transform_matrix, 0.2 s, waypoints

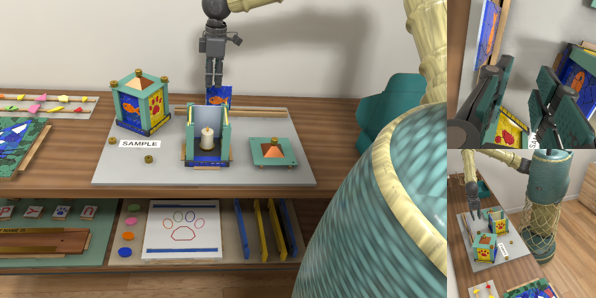R 776 -273 1037, 0 1 -100, -77 64 1, 30. Camera 102 356 1512, 53 -56 -64, -68 -73 7
matrix: -0.638 -0.770 -0.005 0.776 -0.770 0.638 0.006 -0.273 -0.002 0.008 -1.000 1.037; gripper: 0.030

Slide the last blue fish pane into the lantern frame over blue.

matrix: -0.644 -0.765 0.000 0.806 -0.765 0.644 0.004 -0.314 -0.003 0.002 -1.000 1.027
